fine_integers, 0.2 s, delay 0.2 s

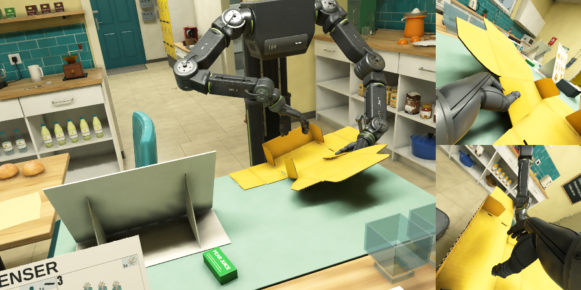R 400 -117 133, 10 0 -99, 18 98 1, 67, tips 12 -1 104, 17 79 105, 3 79 105, -11 80 102, -23 80 90. L 503 9 41, -28 -89 -37, -96 28 7, 0, tips 33 -44 99, 17 -39 104, 4 -31 99, -10 -37 100, -23 -49 91. Base. Camera 1531 -678 636, -90 21 -39, 28 95 -11
40025,-11739,13253,2736,30286,88,6749,1228,-71,10415,1726,7933,10535,341,7943,10499,-1077,8010,10226,-2273,8022,8968,50265,854,4126,12556,-15968,7727,0,3278,-4363,9891,1680,-3940,10442,418,-3071,9880,-1008,-3726,9971,-2300,-4884,9098,0,0,0

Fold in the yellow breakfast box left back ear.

40028,-11731,13306,2738,30288,90,6730,1238,-98,10413,1725,7945,10534,343,7955,10501,-1076,8022,10226,-2284,8123,8961,50493,885,4114,11418,-16665,6827,0,2112,-7222,7700,1495,-1733,9111,418,-3118,9926,-1004,-3745,9992,-2290,-4877,9142,-5,-6,-2
